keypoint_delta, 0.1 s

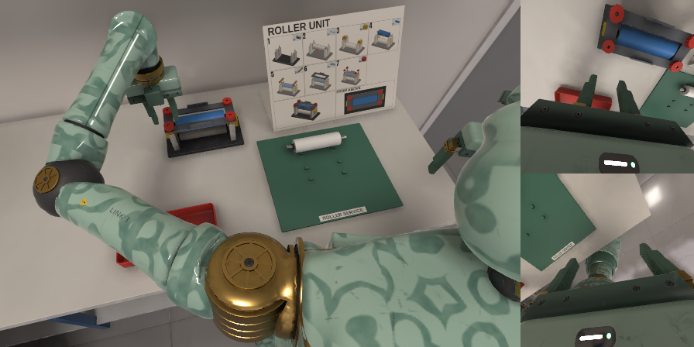R 426 517 326, -1 100 0, 99 1 -16, 110. L -226 531 488, 0 100 -1, 97 0 26, 37. Base. Camera 1584, 0 85 53, 100 0 0

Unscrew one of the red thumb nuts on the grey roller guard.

R501500500500501499500500499 L491522519501500484498501521
